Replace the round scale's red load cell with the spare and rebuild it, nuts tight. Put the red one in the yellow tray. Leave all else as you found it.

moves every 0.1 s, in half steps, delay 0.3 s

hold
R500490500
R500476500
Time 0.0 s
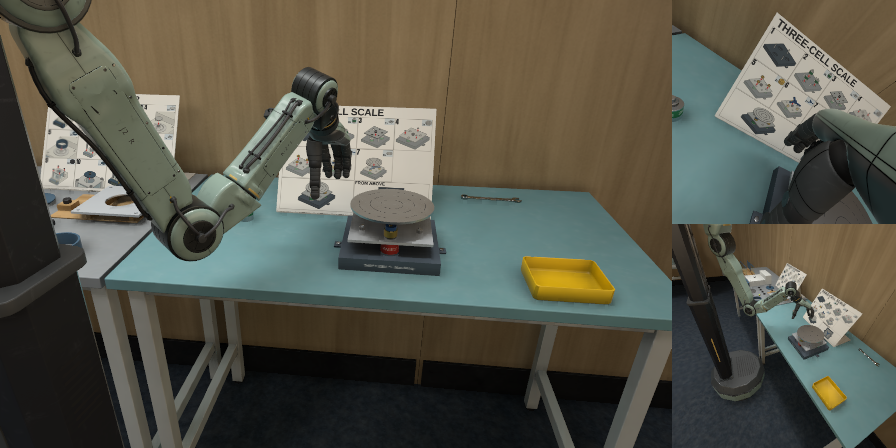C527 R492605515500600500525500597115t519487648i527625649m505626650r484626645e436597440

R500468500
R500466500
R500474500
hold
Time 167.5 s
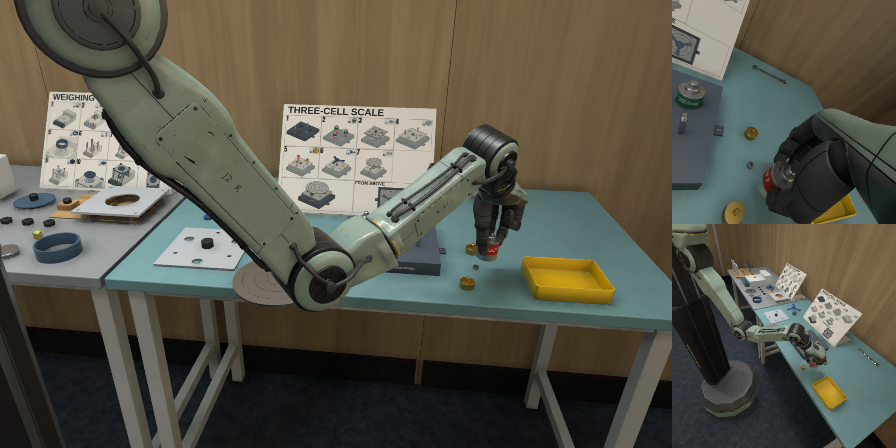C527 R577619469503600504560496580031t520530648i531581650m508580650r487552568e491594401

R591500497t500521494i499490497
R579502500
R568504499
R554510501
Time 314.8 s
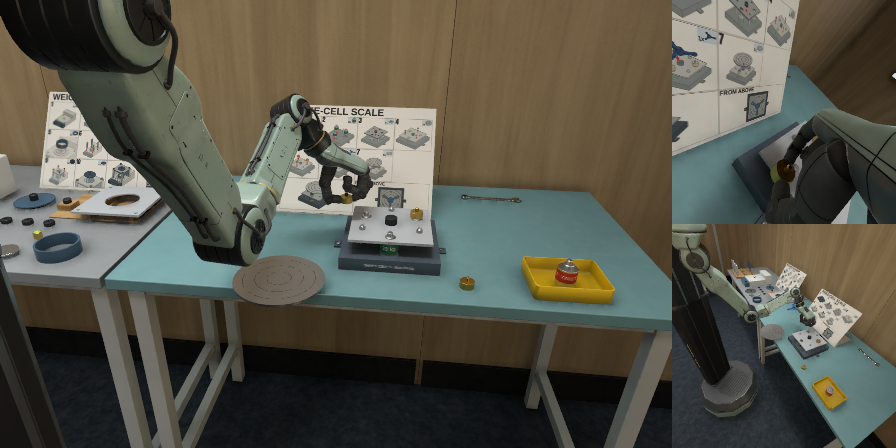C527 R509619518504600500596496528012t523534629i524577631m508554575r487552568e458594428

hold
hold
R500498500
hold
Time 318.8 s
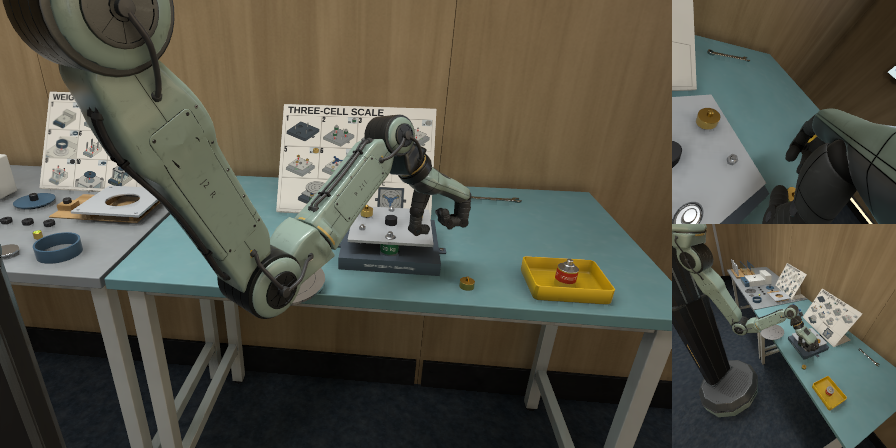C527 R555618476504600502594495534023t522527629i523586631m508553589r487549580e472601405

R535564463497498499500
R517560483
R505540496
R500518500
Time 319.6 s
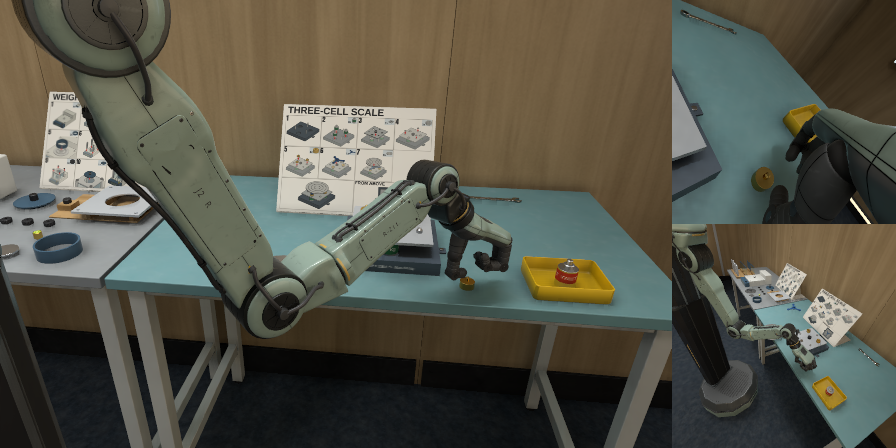C527 R570634461504600501593496536023t522527629i523586631m508553589r487549580e474603397

R492534514
R497536508t500502500i500498500
R499532503t500505500i501495500
R500522500
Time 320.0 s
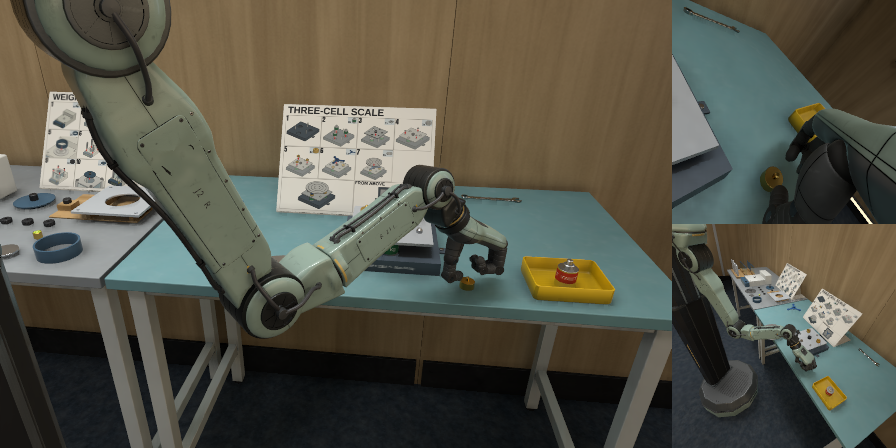C527 R569638463504600501593496536023t522527629i523586631m508553589r487549580e474603397

Ri501495500
R499502498i500495500
Rt500501500i500495500
Rt500502500i500499500
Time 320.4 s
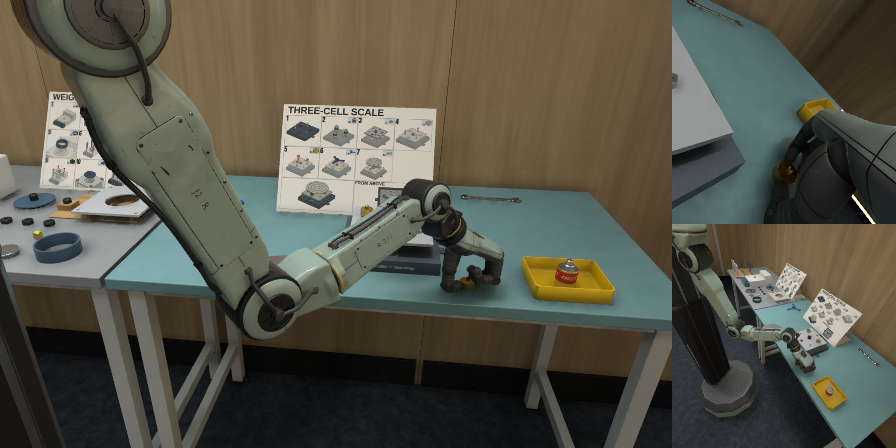C527 R568644464504600501593496536017t522531629i523581631m508553589r487549580e473603396

Rt500500499i500498499
Rt500503498i501496497m500500497r500500497
Rt500506497i501492496m500500496r500500496
Ri501493497
R500494500t500507498i501492497m500500496r500500497
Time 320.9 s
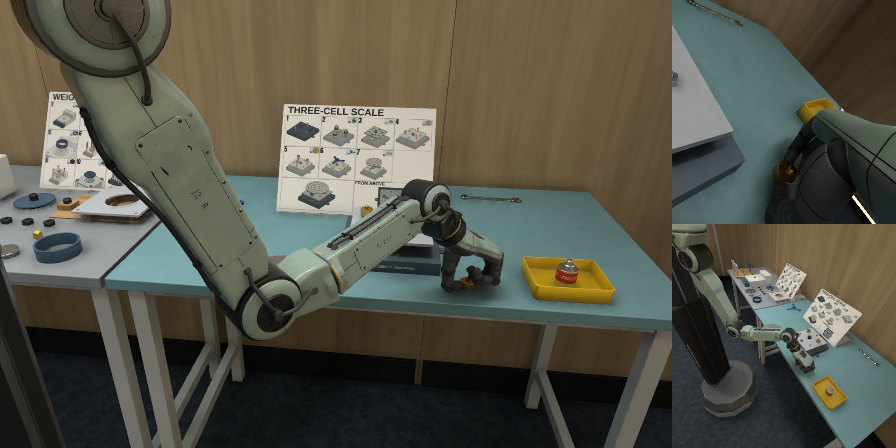C527 R568644464504600501593496536014t523532629i523578631m508553589r487549580e472604396

R500486500m500500496r500500497
R501478502r500500497
R501472502m500500496r500500497
R500472500m500500496r500501497
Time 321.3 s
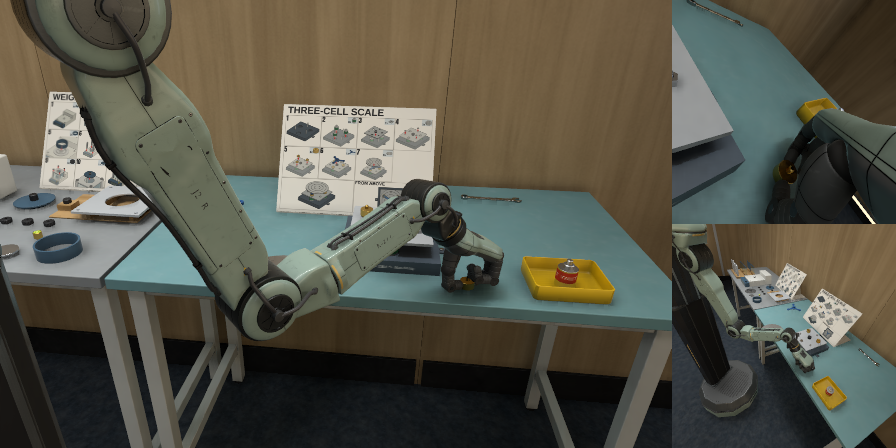C527 R568643464504600501593496536012t523534628i523577630m508553585r487549576e472604396

R500476500
R500484500i501491497m500501497r500501497
hold
Rm500501498r500501497
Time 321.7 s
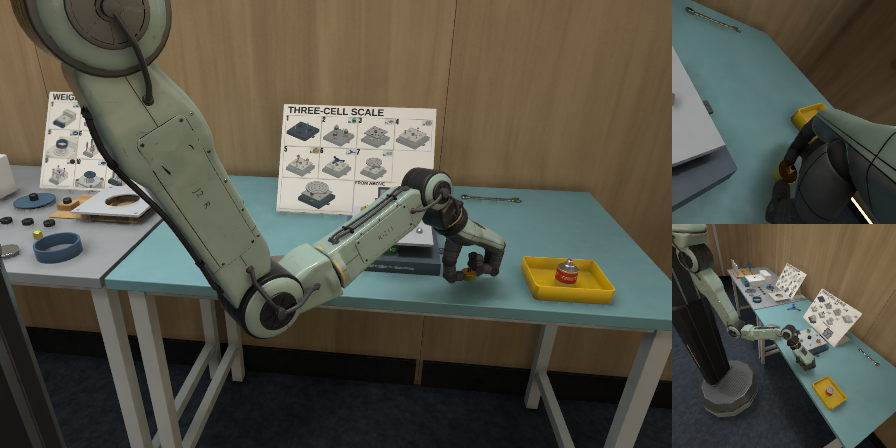C527 R568637464504600501593495536012t522534628i523577630m508553579r487549571e473603397

hold
R498498501
R484488502
R464474505
R443460509
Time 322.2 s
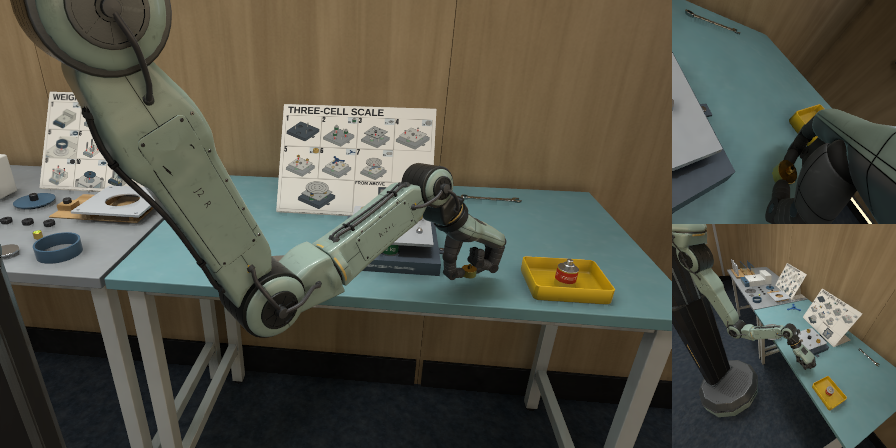C527 R568636464504600501593496536012t522534628i523577630m508554576r487551568e474603397

R429452517500498500500
R421450524
R417452530499498503500
R420460542499496503500
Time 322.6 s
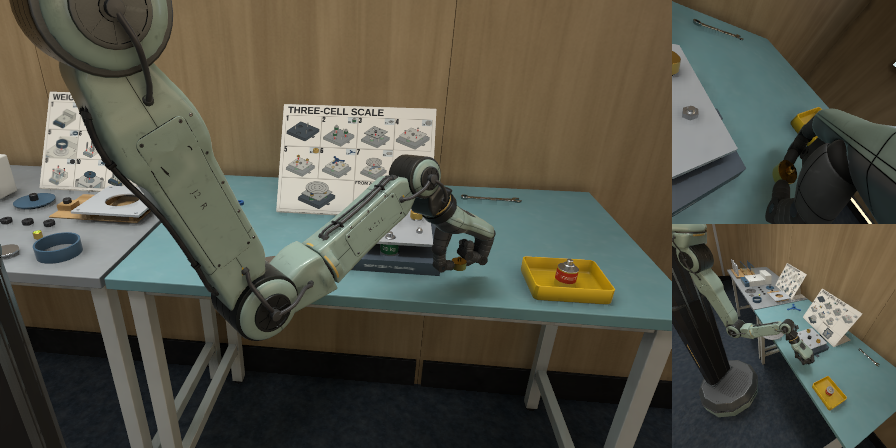C527 R561631465505600501593495536012t522534628i523577630m508554576r487551567e470604397

R425470555
R433486566
R444500571501498502500
R461512556
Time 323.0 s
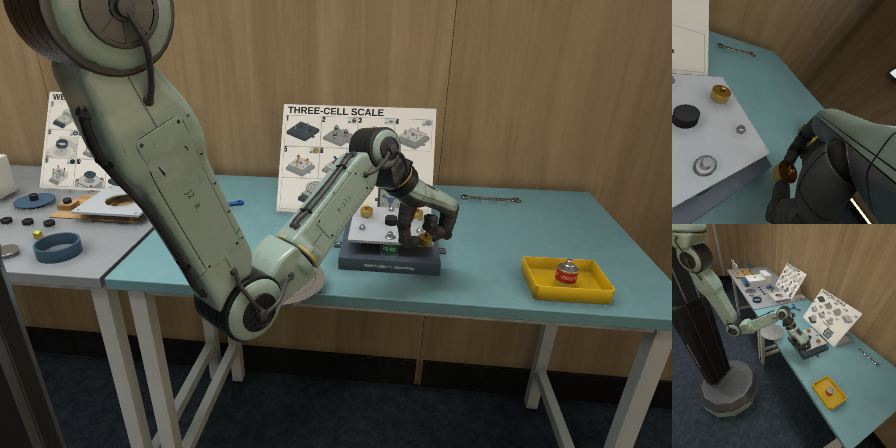C527 R546622470505600502593495537012t522534628i523577630m508554576r487551567e464605398

R476520533
R491514514
R497504503
hold
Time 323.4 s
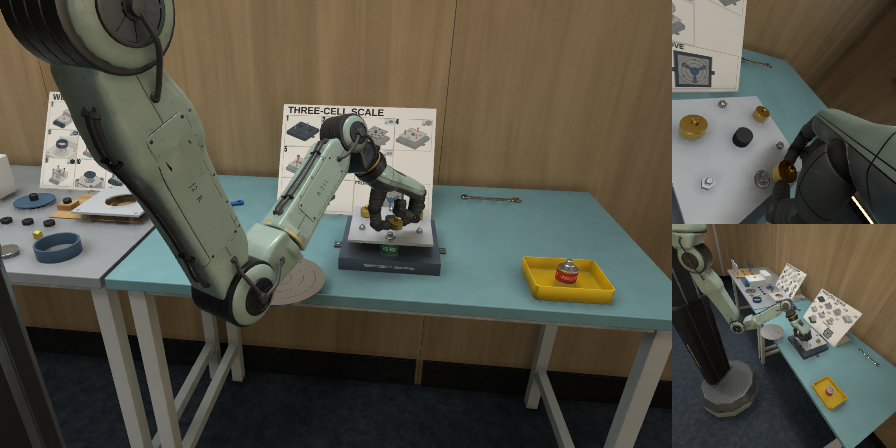C527 R532620485504600502592495539012t522534628i523577630m508554576r487551567e462604404

hold
R500508500
R500516500498500501500
R499518498
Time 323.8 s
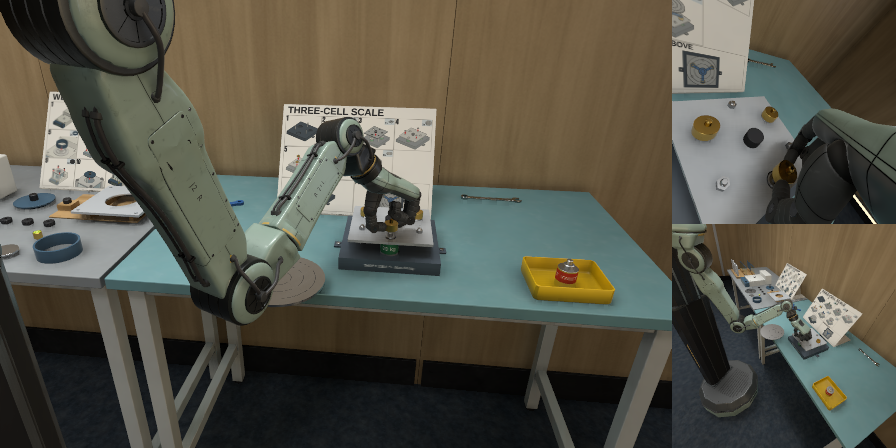C527 R530622487504600502592496539012t522534628i523577630m508554576r487551567e462604404

R500514500
R500508500
hold
hold
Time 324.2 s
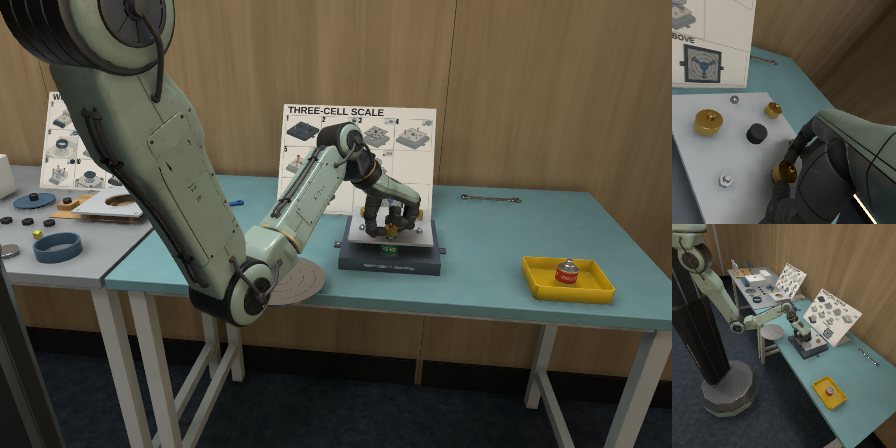C527 R530625487504600501592496539012t522534628i523577630m508554576r487551567e461604404

hold
hold
R500502500
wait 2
Rt500503499i501496499
Rt500500501i500499500
Rt500499500i500501500
hold
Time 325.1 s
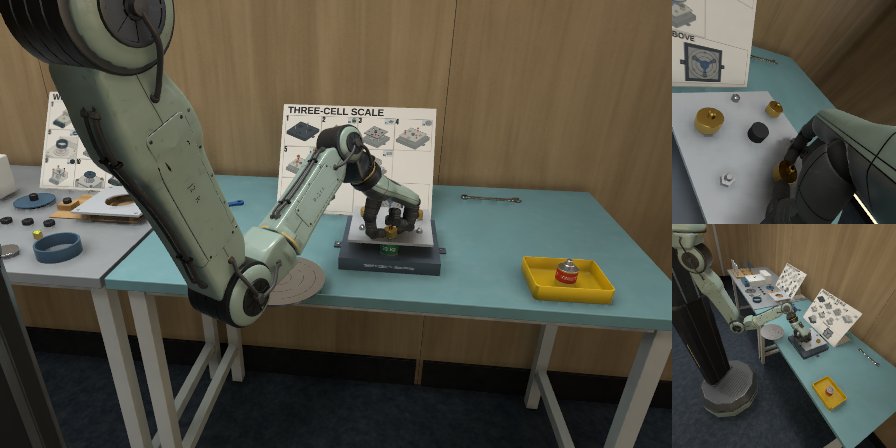C527 R530626487504600501592496539012t522534628i523577630m508554576r487551567e461604403

Rt500499499i500501499
Rt500498500i500501500
Rt500494502i499505500m500500501r500500501
Rt500492501i499508500m500499506r500498506
Rt500495500i499506500m500498509r500499506
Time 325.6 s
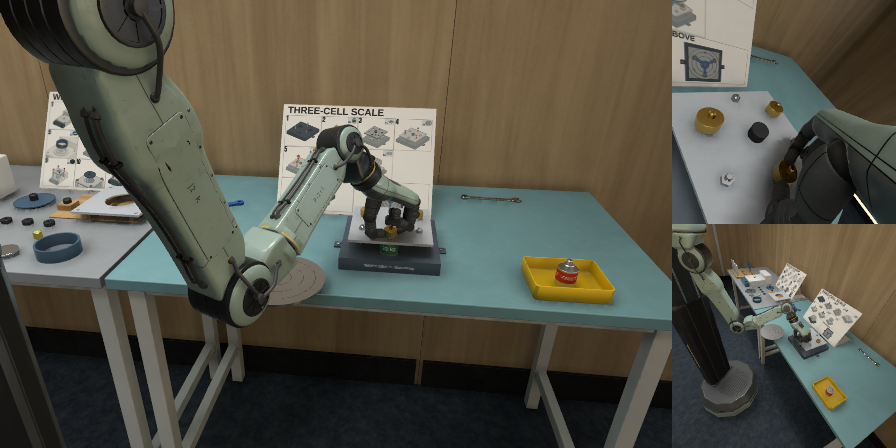C527 R530626487504600501592496539014t522533628i523579630m508554576r487551567e461604403

Rt500499499i500502500m500498509r500499507
Rm500500507r500499507
Rm500501505
R499490498t500501500
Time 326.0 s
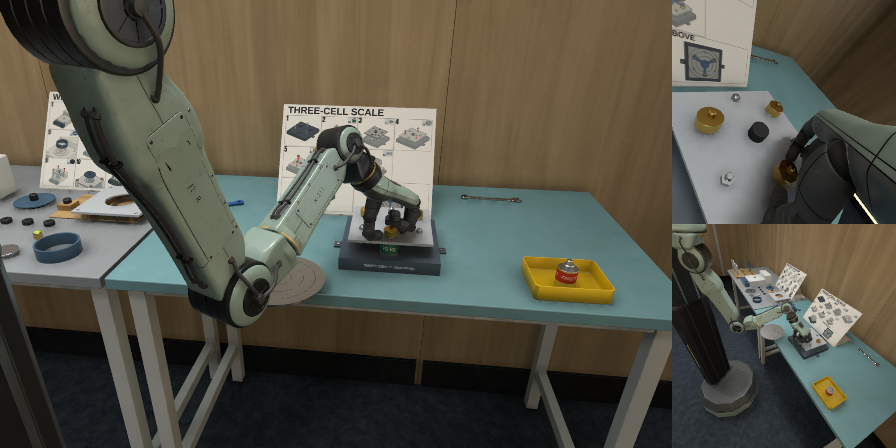C527 R530626487504600501592496539025t522525629i522586630m508553581r487549572e461604403

R499474498
R487466509500498500500t500503500i500498500r500500501
R464470524500494500500t500502499i500497499
R440482540500492500500t500501500i500499500
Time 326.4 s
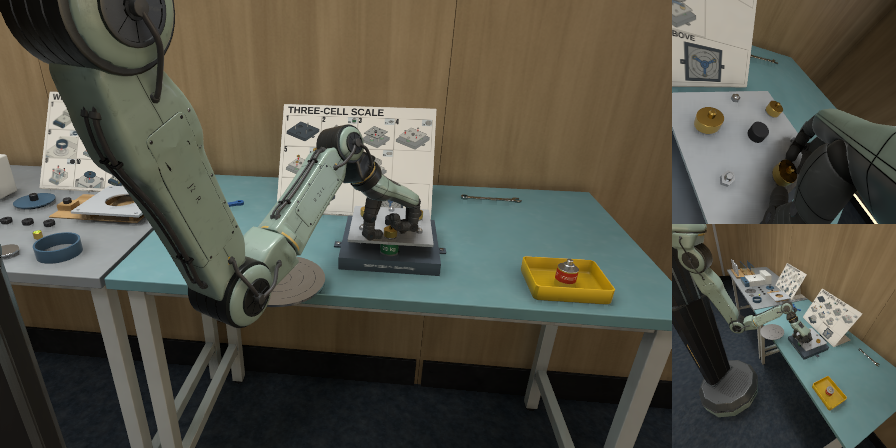C527 R530625487504600501592496539023t522526629i523585630m508553589r487548579e461604403

R419492552500490500500i500499500
R409502559500488500500t500503499i500496499m500500498r500500498
R409508559500486500500t500499500i500499500m499500500r499500500
R409510559500486500500t500501500
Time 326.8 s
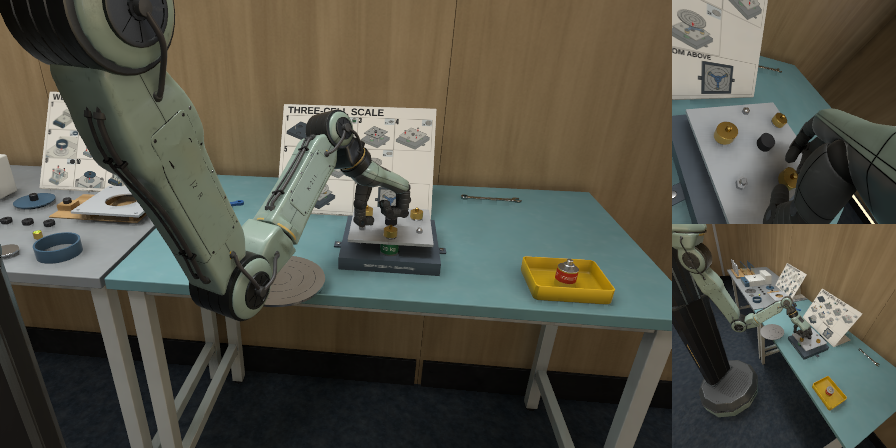C527 R523619492504600501591496542020t522529628i523583630m508553589r487548580e460603407

R409512559501486502500r500500501
R409512559501484502500m500500501
R409512559501482502500
R411512558501482502500
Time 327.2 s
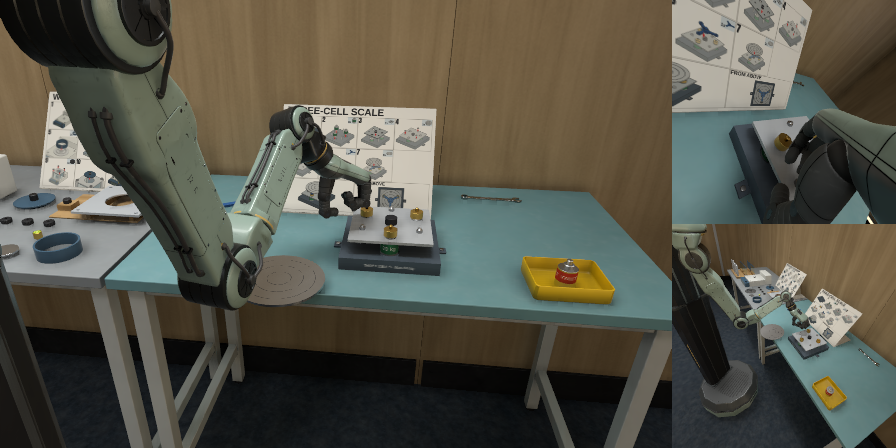C527 R502621505504600501586495551019t522529628i523582630m508553589r486548579e454603411

R411512558501482502500
R411512558503482501500
R409512559503482501500
R409512559501484502500
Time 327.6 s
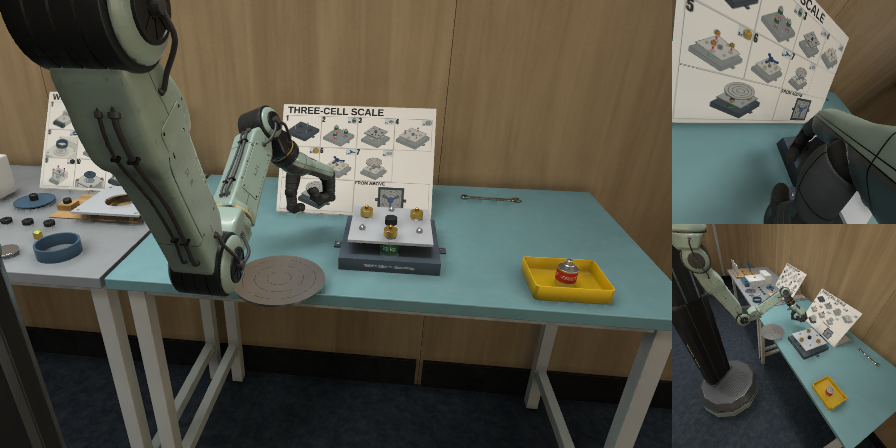C527 R485623517504600501580496560018t522530629i523582630m508553589r487548580e449601417

R409512559501484502500
R409512559502482499500
R411510558503484501500
R411510558501486502500
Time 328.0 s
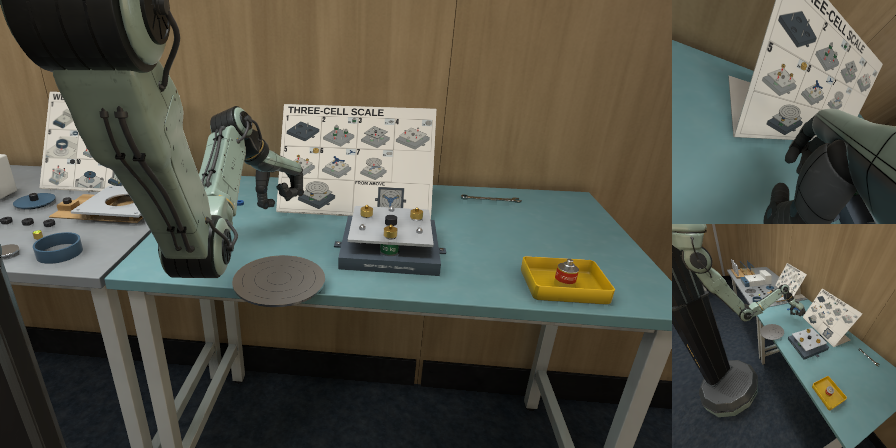C527 R465626530504600502571496570018t522530629i523583630m508553589r487548580e443597424

R411512558501486502500
R411512558503486501500
R414510555503488501500
R424508548503490501500
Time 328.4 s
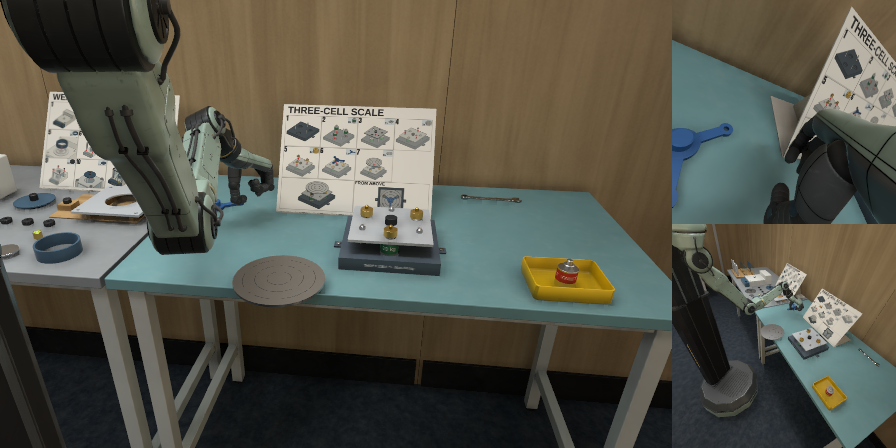C527 R445629543503600502562496578018t522530629i523583630m508553589r487548580e436591433

R443506537503492501500
R468504523
R488500509
hold
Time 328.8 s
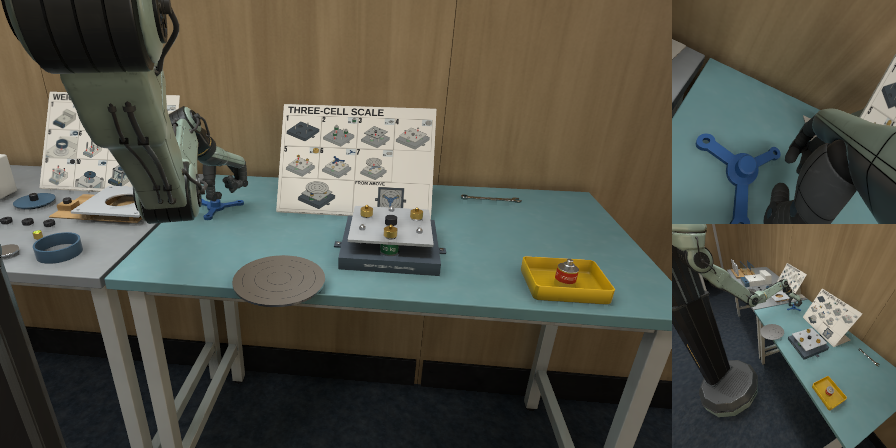C527 R423632557503600503554496584018t522530629i523583630m508553589r487548580e428581444

R502500499
hold
R495506504
R487516509
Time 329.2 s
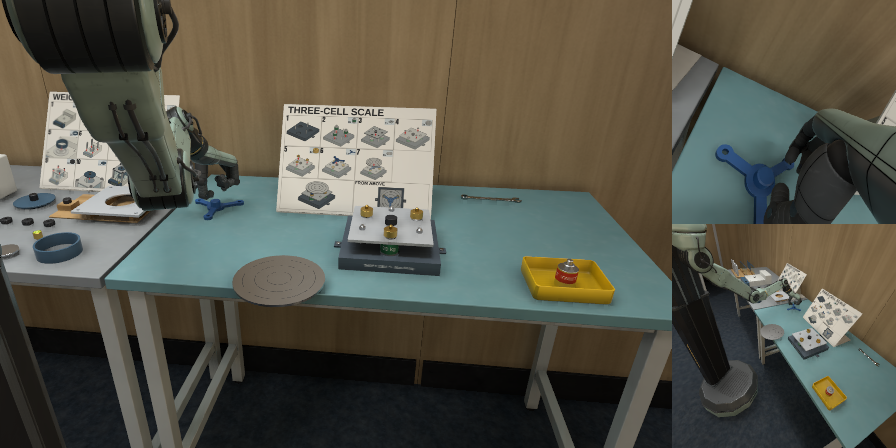C527 R418632560503600503552496585018t522530629i523583630m508553589r487548580e426578446

R487526511
R494532507
R498532501t500503500i500497500
R499526498t500505500i501495500
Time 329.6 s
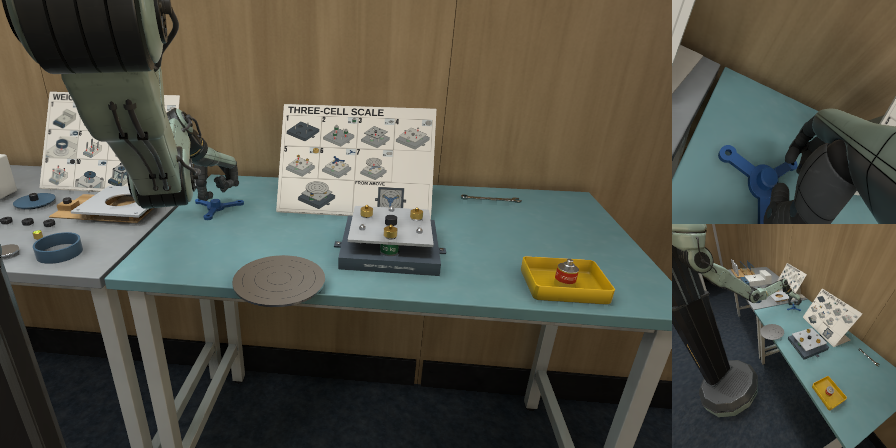C527 R417634561502600504552496585018t522530629i523583630m508553589r487548580e425577447

R500514500
Ri501495500
Rt500497500i499500500
Rt500500499i500497499m500500499r500500499
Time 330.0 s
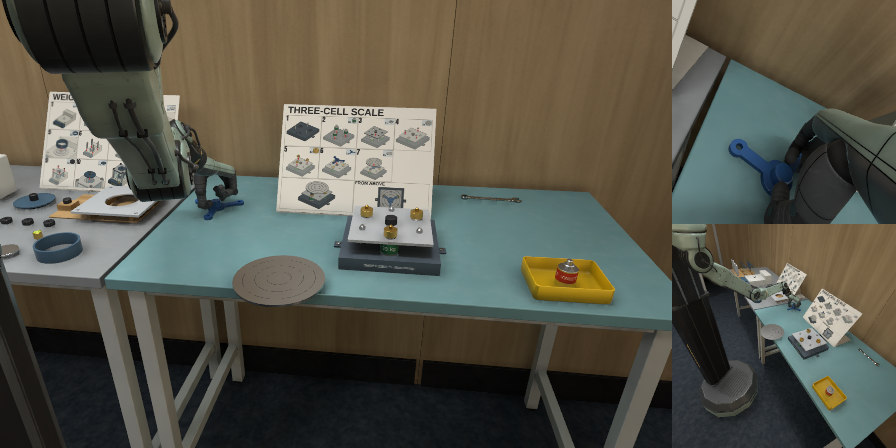C527 R416640562502600503552496585017t522531629i523581630m508553589r487548580e424575449

Rt501505497i501494497m500500496r500500497
Rt501508497i502491496r500500496
Ri501493497m500500496
Rt500508498i501491497m500500496r500500497
R500496500r500500497
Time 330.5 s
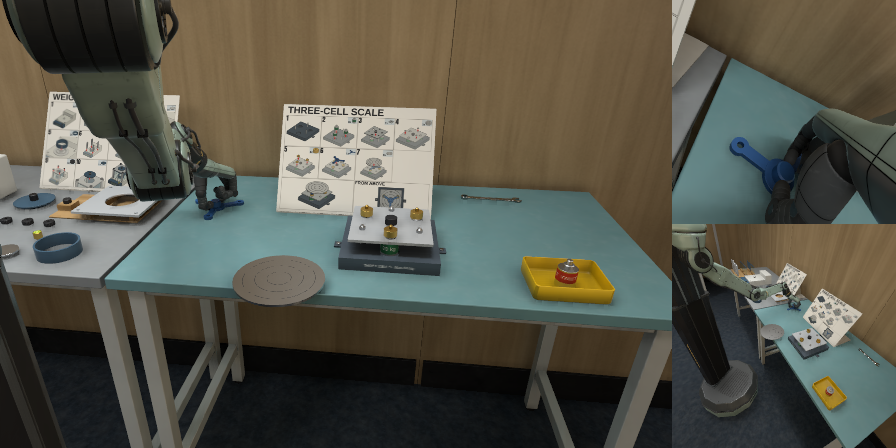C527 R416641562502600504552496585011t523534628i524576630m508553587r487548578e424575449

R500490500t500508497m500500496r500500497
R500484500m500500496r500501497
R500476500r500501497
R502470499t501508497m500500497r500501497
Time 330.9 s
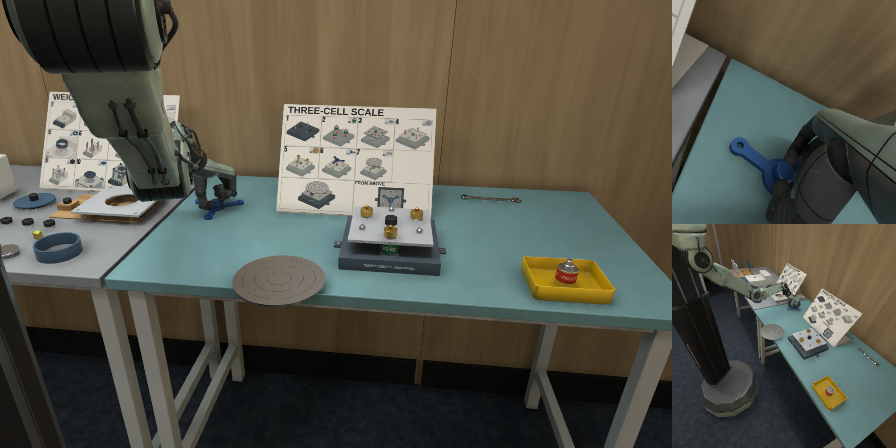C527 R416641562502600504552496585010t522535628i524576630m508553583r487548574e424575449

R501470497m500501497r500501497
R501480497
R500490500
Rm500500499r500502499
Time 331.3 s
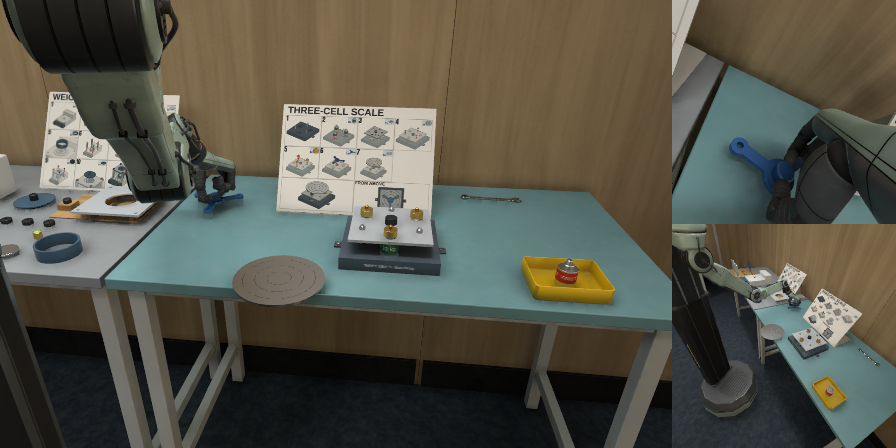C527 R416636562502600504552496585010t522535628i524576630m508553578r487549570e424576448

hold
hold
R516492485
R533484468
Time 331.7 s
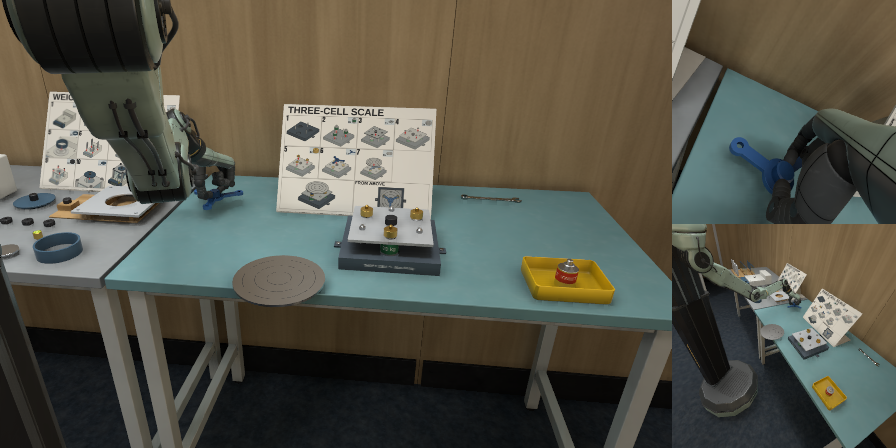C527 R416634562502600504552496585011t522535628i524576630m508554576r487551568e424576448

R549478455
R557474448
R562472440
R569470435
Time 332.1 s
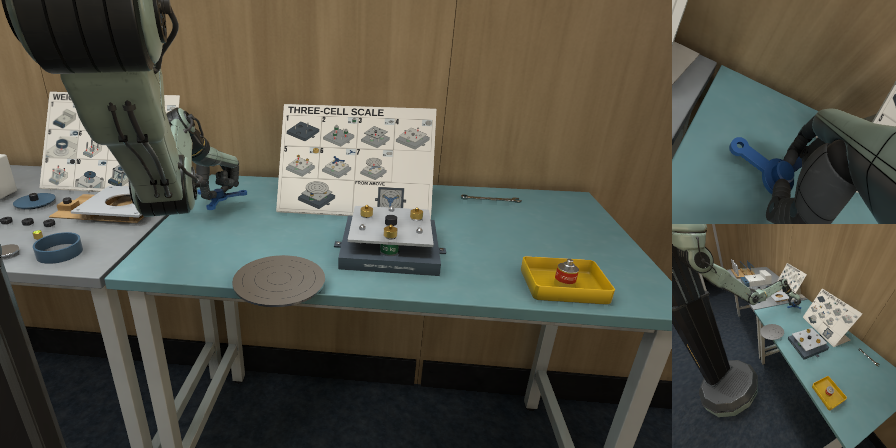C527 R421632558502600504552495585011t522535628i524576630m508554576r487552568e426580445

R575468433
R575468433497502499500
R577470434
R581472437
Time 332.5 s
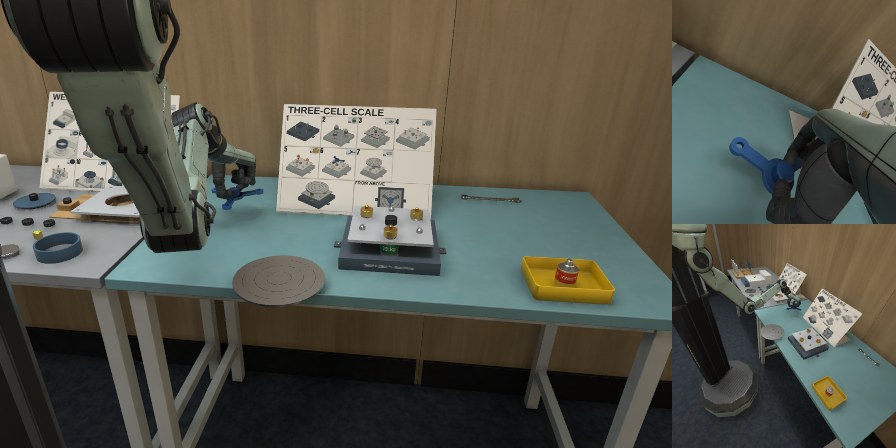C527 R433626546502600505552495585011t522535628i524576630m508554576r487552568e434591433

R582474440
R585476444498502501500
R589478448
R591480452
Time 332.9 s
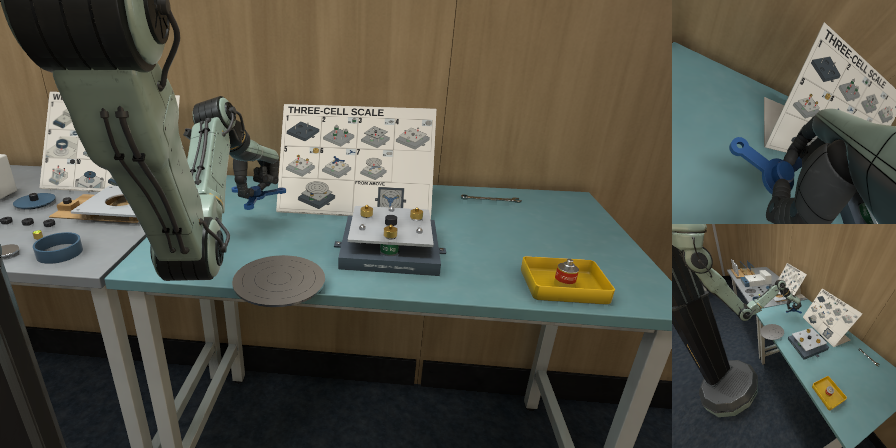C527 R453619530503600504553495585011t522535628i524576630m508554576r487552568e441598422

R595484457
R597486463
R598488466
R601490472499502498500
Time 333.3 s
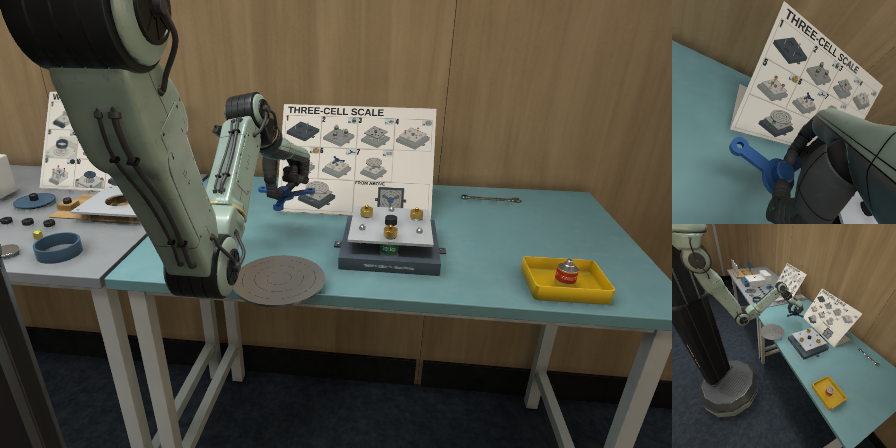C527 R472614518502600504554495584011t522535628i524576630m508554576r487552568e448602415

R603494478
R602498482
R602500482500502500500
R602500482
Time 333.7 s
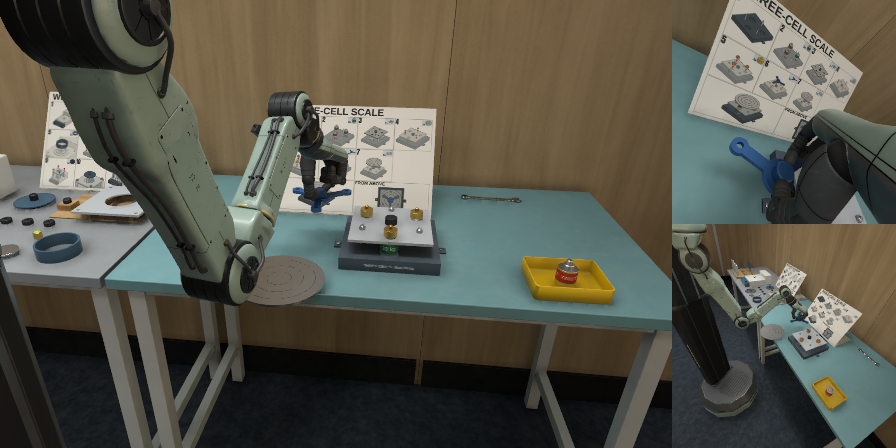C527 R494612511502600504554496584011t522535628i524576630m508554576r487552568e456602412

R601502485499502498500
R597506486
R577510488
R552516491
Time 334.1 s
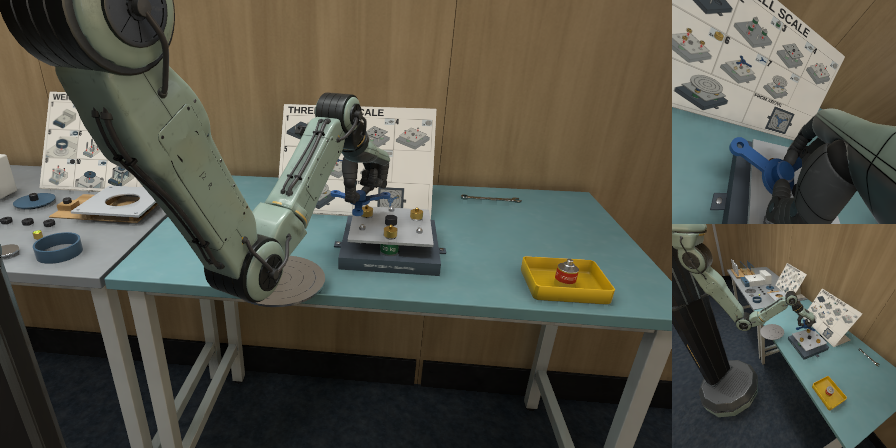C527 R517612507502600503555496584011t522535628i524576630m508554576r487552568e465600413

R528512494
hold
hold
R498500501
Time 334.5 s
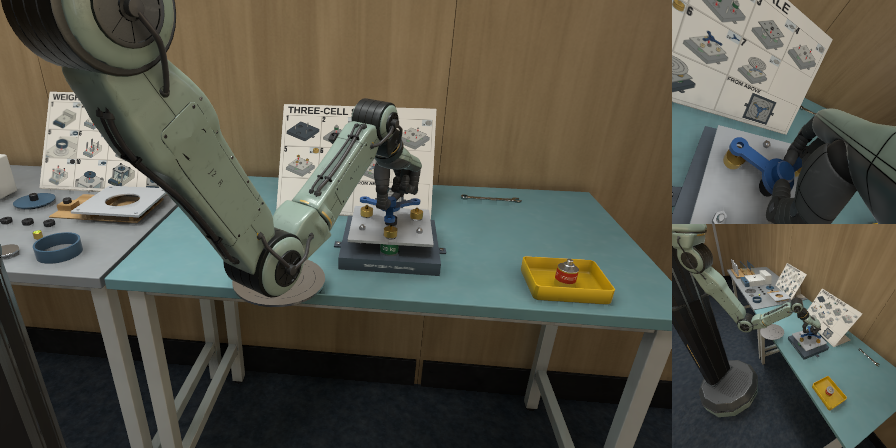C527 R531615505502600503555496584011t522535628i524576630m508554576r487552568e472598414

hold
R500504500503502501500
R499512498503502503500
R499514496503500503500
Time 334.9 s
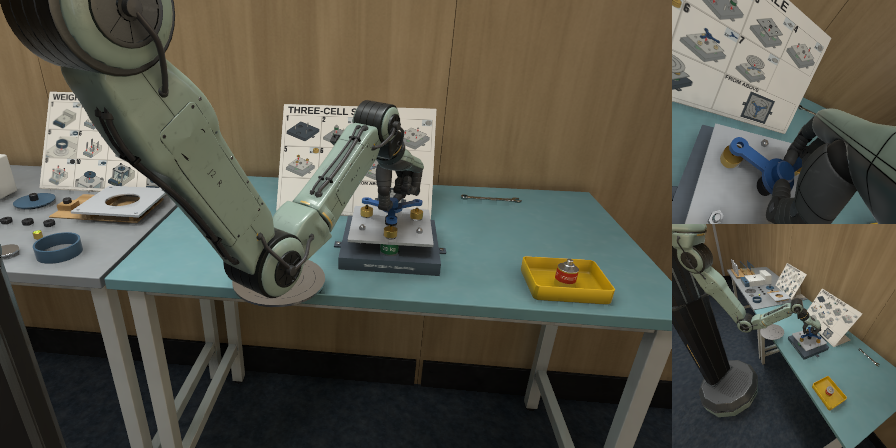C527 R533615505503600503555496583011t522535628i524576630m508554576r487552568e473598413

R499512498
R500510500
R500510500
R500506500
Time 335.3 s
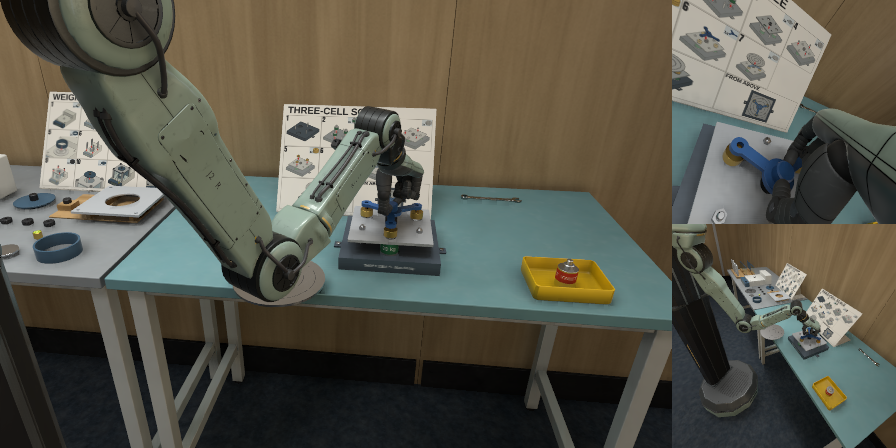C527 R532618505501600505556495583011t522535628i524576630m508554576r487552568e472599412

hold
hold
R500502500t500505498i501494498
Rt500501500i500498500
Rt500499500i500501500
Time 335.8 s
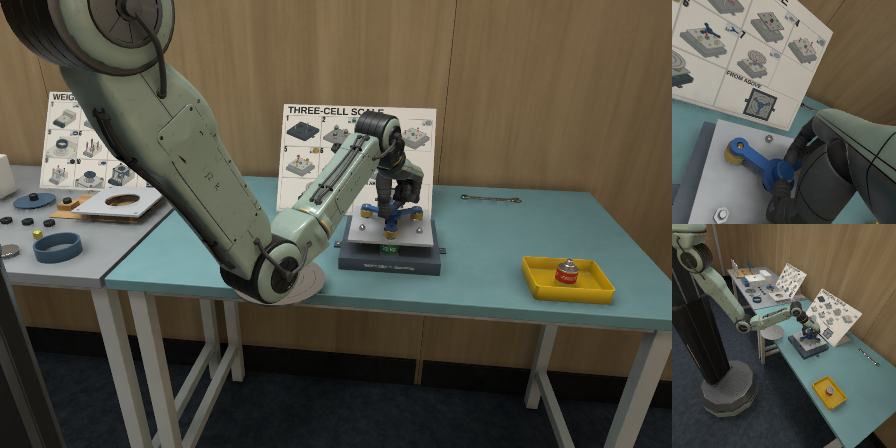C527 R532620505501600505556495583011t522535628i523577631m508554576r487552568e472599411

hold
R500502500t500499500
Rt500498500i500501500
Rt500496500i499504500
Rt500494500i499506499m500499505r500498504
Rt500496500m500498508r500499506
Rt500499500i500502500m500499510r500499506
Rt500501500m500500508r500499507
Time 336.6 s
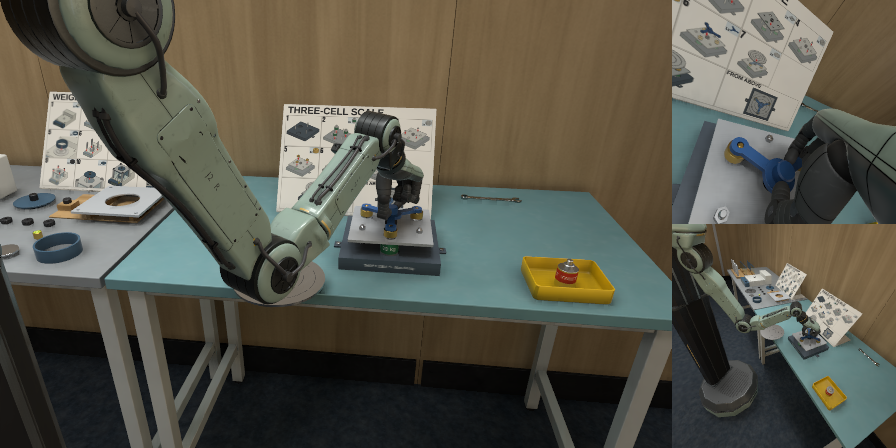C527 R532620505501600505556495583017t522531628i523580631m508554576r487552568e471599411

Rm500501505
R500496500m500500503r500498505
R500488500m500500502
R500476500
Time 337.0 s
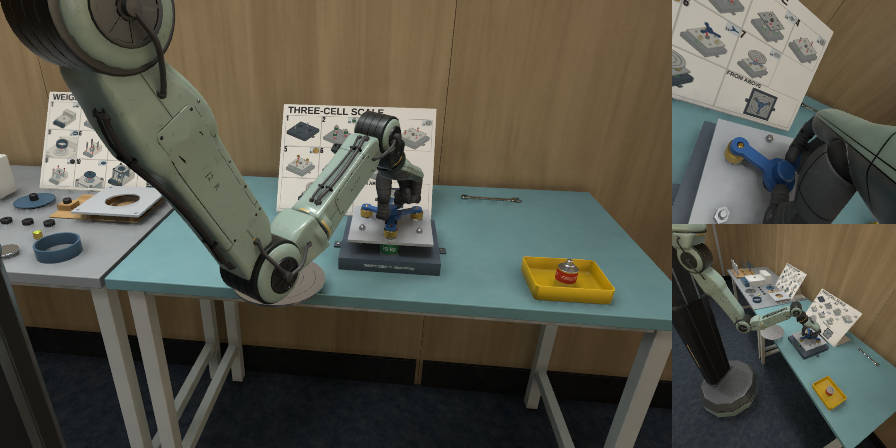C527 R532620505501600505556495583020t522529628i523584630m508552587r487550576e471599411

R500458500
R500446500
R500446500
R500456500
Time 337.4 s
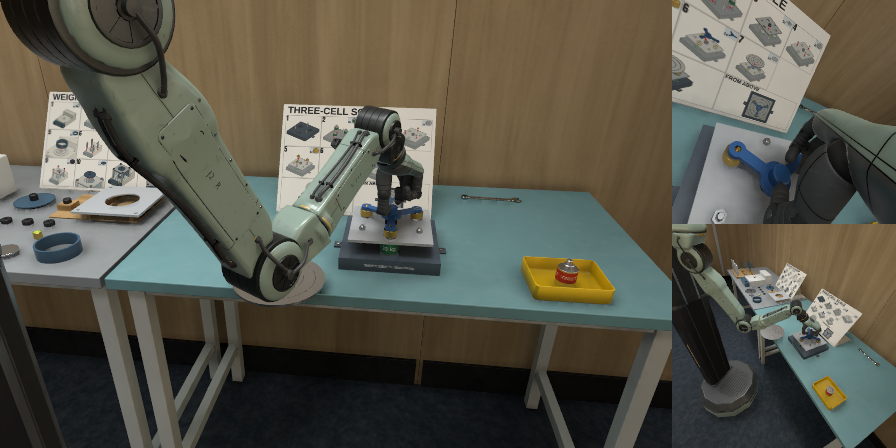C527 R532616505501600505556495583019t522529628i523583630m508552589r487548580e472599412

R501476502
R500494500
hold
R500500500
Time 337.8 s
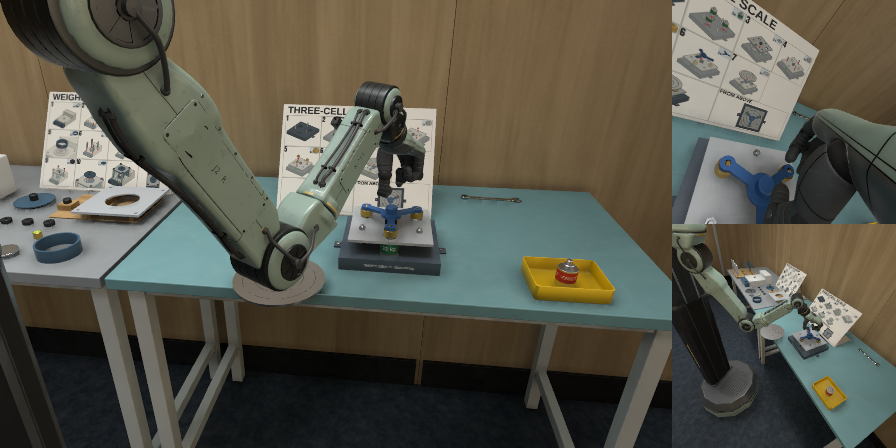C527 R532606505501600505556495583019t522529628i523583630m508552589r487548580e475596415

B499500498
B495500491
B489500478
R499498496 B483500465
R500496494 B478501454
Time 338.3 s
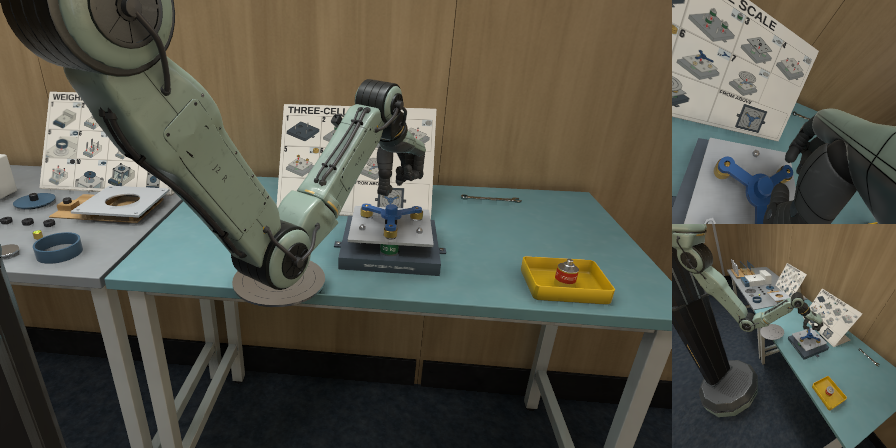C527 R533606505501600505556495583019t522529628i523583630m508552589r487548580e475596416

B474501446
B472501443
R500500500 B472502443
B473501446
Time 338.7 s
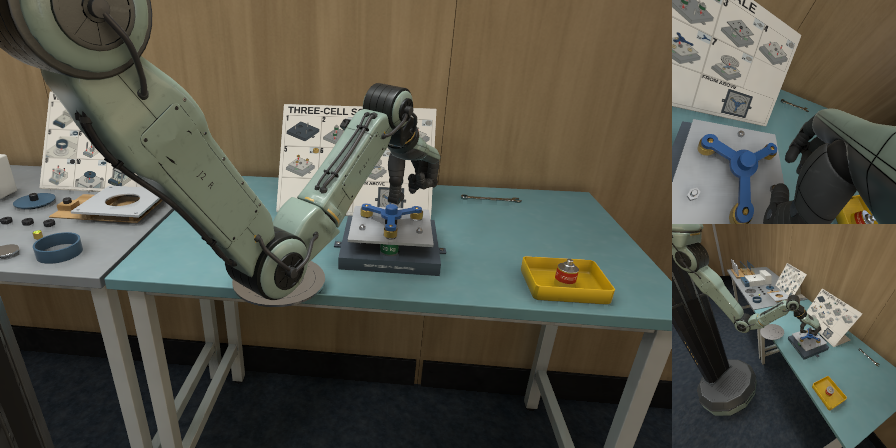C527 R540606490502600505563495577019t522529628i523583630m508552589r487548580e474596407

B476501455
B481501463
R500502503 B487501474
B494500489
